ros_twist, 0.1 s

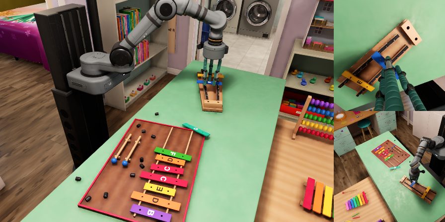R 586 238 86, 0 0 -100, 34 -94 0, 37. Base. Camera 877 -822 665, -36 73 -58, 89 46 2

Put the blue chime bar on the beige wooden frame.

twist: {linear: {x: -0.011, y: 0.181, z: 0.001}, angular: {x: -0.04, y: 0.02, z: 0.06}}
gripper: {position: 0.031}
cmd_vel: {linear: {x: 0.000, y: 0.000}, angular: {z: 0.00}}
